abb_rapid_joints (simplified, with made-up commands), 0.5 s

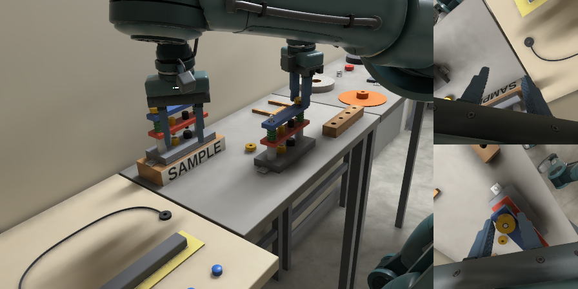R joints 100 25 -106 112 -86 76 -157, 377 -53 129, 0 0 -100, -89 45 0, 36. L joints 116 58 -124 109 -81 75 1, 430 289 152, 0 0 -100, 71 71 0, 51. Torso joints 441. Base. Camera -59 717 456, 61 -65 -45, -75 -66 -7
T_ROB_R: MoveAbsJ [99.5,24.9,-105.8,112.4,-86.3,75.9,-157.5], v10, fine, tool0;
T_ROB_R: g_MoveTo 36.4;
T_ROB_L: MoveAbsJ [115.8,58.3,-123.6,109.5,-81.1,75.4,1.0], v10, fine, tool0;
T_ROB_L: g_MoveTo 51.5;
Set_torso [441.1];
Set_base [0.0,0.0,0.0];

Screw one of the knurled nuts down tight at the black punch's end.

T_ROB_R: MoveAbsJ [100.4,24.5,-106.8,112.2,-85.7,75.0,-114.0], v10, fine, tool0;
T_ROB_R: g_MoveTo 0.0;
